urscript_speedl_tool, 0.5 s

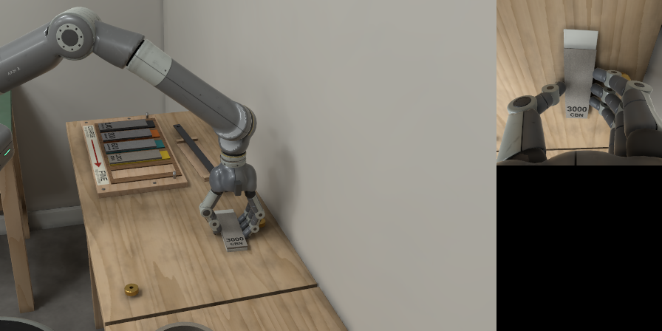R -5 888 1342, 1 100 0, 98 -1 22, 45, tips 0 -37 176, 30 31 178, 0 31 178, -30 31 178. Base. Camera 911, 2 47 88, 100 -4 0

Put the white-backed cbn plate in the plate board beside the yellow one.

speedl(in_tool([0.026, -0.017, -0.094, -0.11, -0.01, 0.17]), a=5)
rq_move(206)
set_thumb([0.000, 0.008, -0.004])
set_index([0.000, -0.005, -0.002])
set_middle([0.000, -0.004, -0.001])
set_ring([0.000, -0.004, -0.001])
set_base([0.000, 0.000, 0.000])
